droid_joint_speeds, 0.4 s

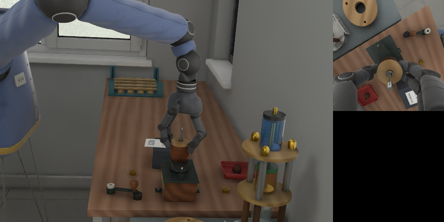R joints 131 40 -130 108 -70 26 -2, 735 -286 163, -2 0 -100, -89 45 2, 48, tips 0 -36 176, 15 35 178, -15 35 178. Torso joints 530. Base. Camera 703 -1702 737, -1 95 -31, 100 3 6

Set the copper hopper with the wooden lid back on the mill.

[-0.02, 0.00, 0.00, 0.00, 0.01, -0.02, 0.00, 0.97, 0.000, 0.000, 0.000, 0.000, 0.000, 0.000, 0.000, 0.000, 0.000, 0.000, 0.000, 0.000, 0.000]
